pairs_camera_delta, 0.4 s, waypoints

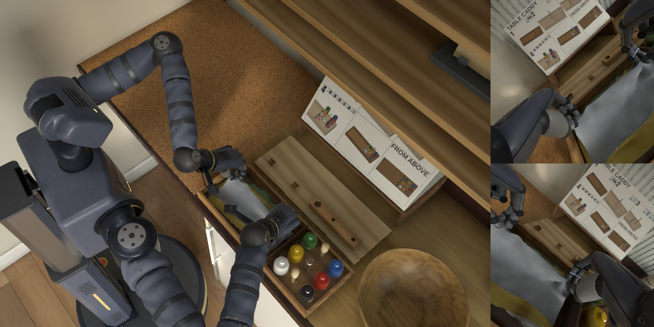R 95 167 1347, 7 39 92, 66 -71 25, 0, tips 16 43 122, 24 56 125, 6 54 123, -10 43 56, -22 42 51. L -27 36 1424, 14 45 88, -86 49 -12, 0, tips 18 -44 122, 23 -57 125, 5 -49 123, -10 -43 56, -22 -42 51. Base. Camera 1332, 0 -50 -87

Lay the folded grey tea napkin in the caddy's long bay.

R: position x=+12 y=+0 z=+19 rotation rx=+1.4 ry=+1.0 rz=-1.2 thumb thumb_x=+2 thumb_y=+18 thumb_z=-8 index index_x=-3 index_y=-12 index_z=-5 middle middle_x=-1 middle_y=-8 middle_z=-4 ring ring_x=+0 ring_y=+0 ring_z=+0 little little_x=+1 little_y=-1 little_z=+1 | L: position x=+9 y=+2 z=+19 rotation rx=+0.9 ry=+1.0 rz=-1.7 thumb thumb_x=+0 thumb_y=-18 thumb_z=-8 index index_x=-2 index_y=+12 index_z=-5 middle middle_x=+0 middle_y=+4 middle_z=-2 ring ring_x=+0 ring_y=+0 ring_z=+0 little little_x=+1 little_y=+1 little_z=+0 | base forward=+0 left=+0 turn_left=+0.0
